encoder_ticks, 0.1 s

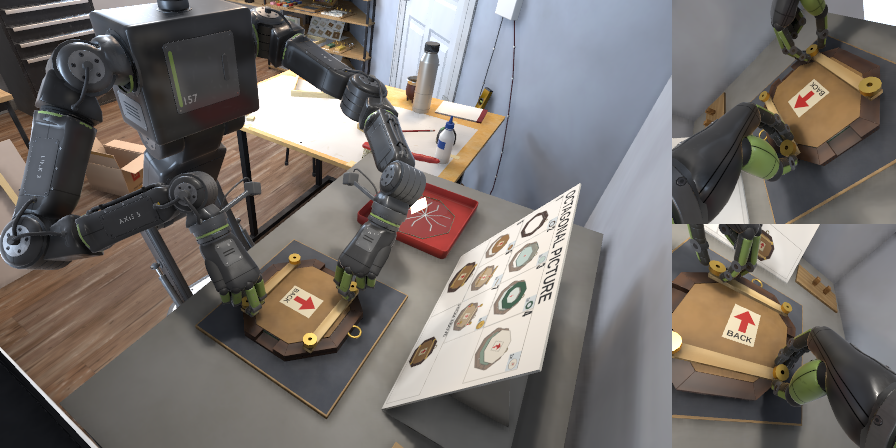R joints 26 40 -37 122 21 -90 52, 456 -200 52, 0 0 -100, 99 -10 0, 20, tips 14 28 124, 24 63 126, 6 65 126, -10 42 56, -22 42 51. L joints 74 8 -82 48 105 -60 -56, 574 -36 53, 0 0 -100, -6 100 0, 21, tips 16 -29 124, 25 -64 126, 6 -65 125, -10 -42 56, -22 -42 51. Torso joints 462. Base. Camera 879 -453 632, -50 59 -64, 74 67 4
2349,2503,1622,3439,2282,1025,2645,20,14,28,124,24,63,126,6,65,126,-10,42,56,-22,42,51,2894,2137,1112,2597,3242,1365,1410,21,16,-29,124,25,-64,126,6,-65,125,-10,-42,56,-22,-42,51,462,0,0,2048

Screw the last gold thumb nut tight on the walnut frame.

2349,2551,1632,3435,2373,1117,2536,27,14,25,124,24,66,126,6,68,126,-10,42,56,-21,42,51,2906,2182,1067,2705,3178,1455,1610,30,16,-25,125,24,-70,126,6,-69,125,-10,-41,59,-22,-41,53,461,0,0,2048
